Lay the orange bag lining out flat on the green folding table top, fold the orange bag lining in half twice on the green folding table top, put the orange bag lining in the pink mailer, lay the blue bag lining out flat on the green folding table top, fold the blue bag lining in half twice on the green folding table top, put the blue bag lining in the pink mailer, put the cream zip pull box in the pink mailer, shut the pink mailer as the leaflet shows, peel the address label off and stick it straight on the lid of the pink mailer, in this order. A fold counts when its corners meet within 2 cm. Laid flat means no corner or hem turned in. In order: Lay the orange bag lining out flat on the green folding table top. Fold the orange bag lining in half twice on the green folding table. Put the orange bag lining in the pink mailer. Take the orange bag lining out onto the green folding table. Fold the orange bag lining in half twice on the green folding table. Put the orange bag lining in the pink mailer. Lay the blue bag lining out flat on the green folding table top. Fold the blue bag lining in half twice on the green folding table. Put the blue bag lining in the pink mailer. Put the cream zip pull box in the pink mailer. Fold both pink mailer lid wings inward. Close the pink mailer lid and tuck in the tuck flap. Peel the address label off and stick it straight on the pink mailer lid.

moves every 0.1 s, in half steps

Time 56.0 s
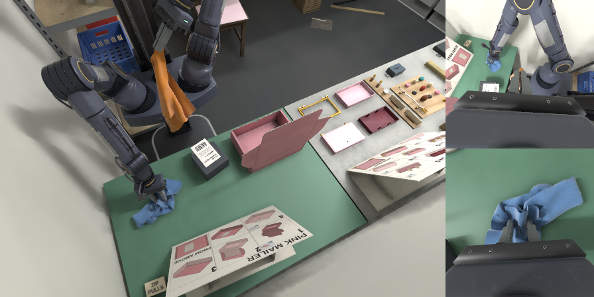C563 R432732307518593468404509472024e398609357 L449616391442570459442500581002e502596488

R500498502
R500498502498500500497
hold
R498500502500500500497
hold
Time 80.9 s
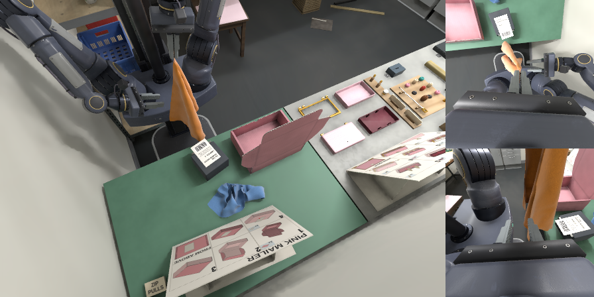C563 R437677394577548542548501412034e355590404 L460623389484597482405480475002e499590468

R543504522499504504500
R544504520497504504500
R540504518
R527502512498502500503
R510500503500502500503
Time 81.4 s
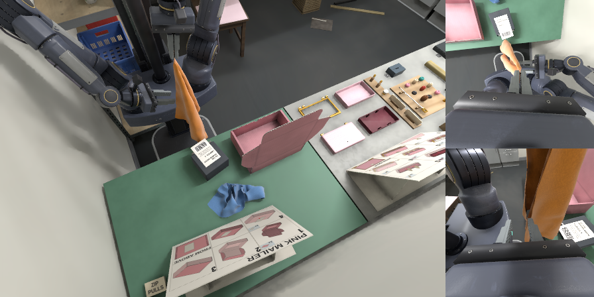C563 R446679398577550540546500411034e357590400 L461623389484597482405480475002e499590468

R500498500500500500503
R498498500500500500503
R500500502500500500497
R500500502
hold
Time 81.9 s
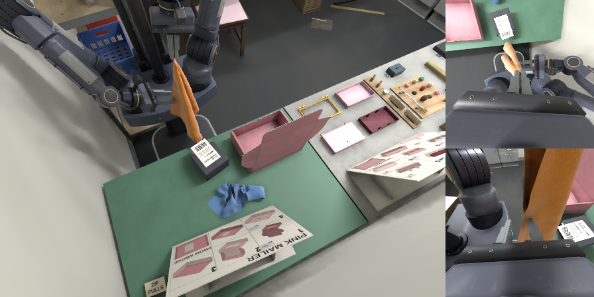C563 R446679397577550540546501411034e357590400 L460623389484597482405480475002e499590468

R500500502500500500497
hold
hold
hold
hold
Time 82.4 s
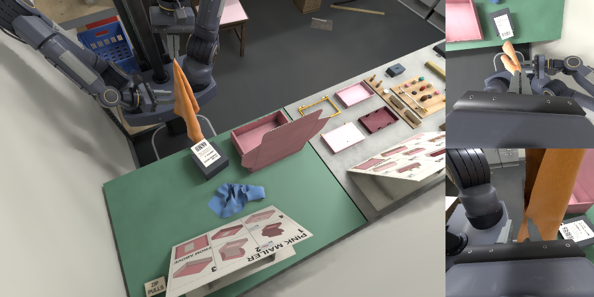C563 R446679398577550540546501411032e357590400 L460623389484597482405480475002e499590468

hold
hold
hold
hold
hold
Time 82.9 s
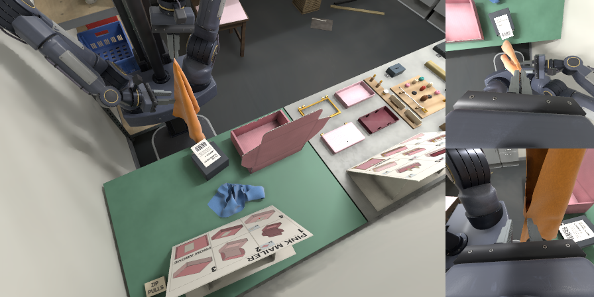C563 R446679398577550540546501411032e357590400 L460623389484597482405480475002e499590468

hold
hold
hold
hold
hold
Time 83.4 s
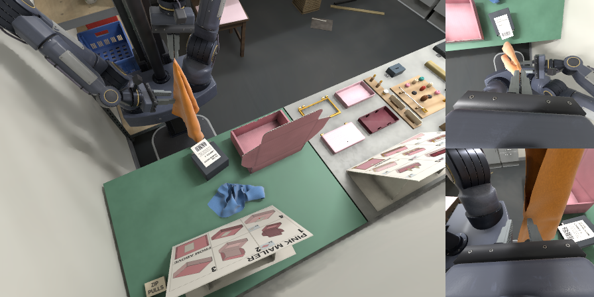C563 R446679398577550540546501411032e357590400 L460623389484597482405480475002e499590468

hold
hold
hold
hold
hold
